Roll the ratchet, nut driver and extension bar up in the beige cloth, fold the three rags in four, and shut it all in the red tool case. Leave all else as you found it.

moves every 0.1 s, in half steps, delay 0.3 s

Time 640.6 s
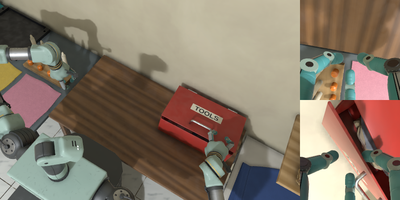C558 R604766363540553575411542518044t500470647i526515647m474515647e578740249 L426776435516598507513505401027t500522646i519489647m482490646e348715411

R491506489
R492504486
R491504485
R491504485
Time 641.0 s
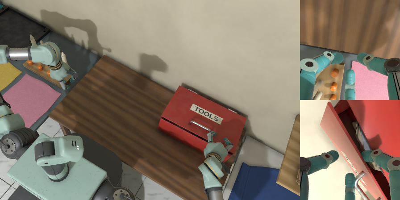C558 R603768362540553575411542518044t500470647i526515647m474515647e578740247 L426776435516598507513505401027t500522646i519489647m482490646e348715411

R490506487i498498499
R493508492
R494512494
R495514496i500501500
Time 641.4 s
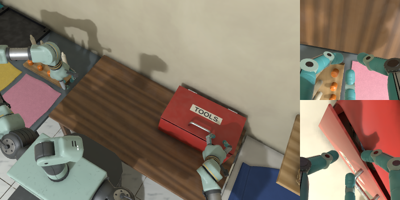C558 R602769359540553575411542518044t500470647i526515647m474515647e577739245 L426776435516598507513505401027t500522646i519489647m482490646e348715411

R497514495i501502501
R498510497i502502501
R498508497
hold
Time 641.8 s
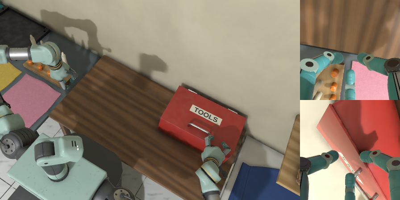C558 R601772359540553575411542518043t500470647i524514646m474515647e576739244 L426776435516598507513505401027t500522646i519489647m482490646e348715411

hold
hold
R497496495t500497500i503502500m497502500
R493494488t500488500i511506500m490506500
